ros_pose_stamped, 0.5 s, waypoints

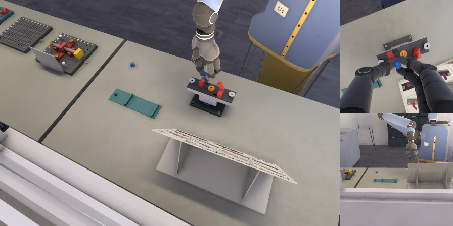R 624 -39 1030, -2 7 -100, 0 100 7, 4, tips 0 -13 176, 15 14 178, -15 11 178. Base. Camera 1089 376 1746, -29 -44 -85, -77 63 -6
pose: {position: {x: 0.6244, y: -0.0394, z: 1.0301}, orientation: {x: 0.001, y: -0.999, z: -0.035, w: 0.008}}
gripper: {position: 0.0036}
thumb: {thumb_x: 0.0000, thumb_y: -0.0134, thumb_z: 0.1760}
index: {index_x: 0.0152, index_y: 0.0145, index_z: 0.1780}
middle: {middle_x: -0.0152, middle_y: 0.0110, middle_z: 0.1776}
base: {forward: 0.0000, left: 0.0000, turn_left: 0.000}

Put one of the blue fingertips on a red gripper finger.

pose: {position: {x: 0.6245, y: -0.0394, z: 1.0243}, orientation: {x: 0.001, y: -0.999, z: -0.035, w: 0.008}}
gripper: {position: 0.0000}
thumb: {thumb_x: 0.0000, thumb_y: -0.0075, thumb_z: 0.1738}
index: {index_x: 0.0152, index_y: 0.0041, index_z: 0.1741}
middle: {middle_x: -0.0152, middle_y: 0.0103, middle_z: 0.1774}
base: {forward: 0.0001, left: 0.0000, turn_left: 0.000}
